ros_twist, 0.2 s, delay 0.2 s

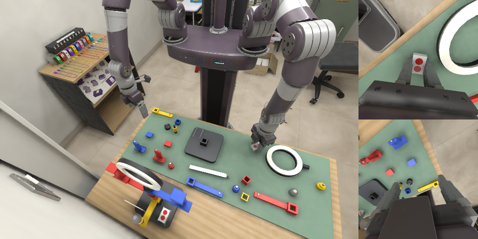R 435 -221 197, 0 0 -100, -33 -94 0, 94. L 323 327 27, 0 0 -100, 74 68 0, 29. Base. Camera 809 227 765, -53 -33 -78, -41 90 -11

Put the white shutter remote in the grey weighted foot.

right_twist: {linear: {x: 0.000, y: 0.002, z: 0.001}, angular: {x: 0.00, y: 0.00, z: 0.00}}
right_gripper: {position: 0.094}
left_twist: {linear: {x: 0.003, y: -0.107, z: 0.067}, angular: {x: 0.01, y: 0.01, z: -0.86}}
left_gripper: {position: 0.019}
cmd_vel: {linear: {x: 0.000, y: 0.000}, angular: {z: 0.00}}
